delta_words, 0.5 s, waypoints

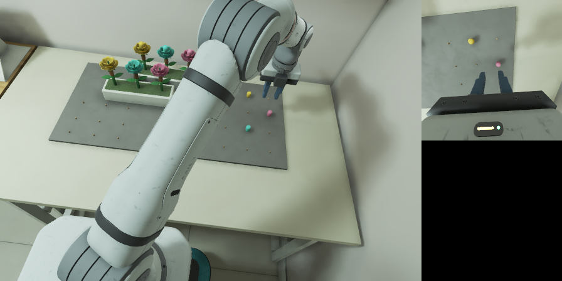R 249 624 589, -1 100 0, 100 1 -9, 29. Base. Camera 738, 7 84 54, 100 -8 0

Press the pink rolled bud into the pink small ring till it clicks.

R right 22 down 50 near 2 tipaway 0 B500500500
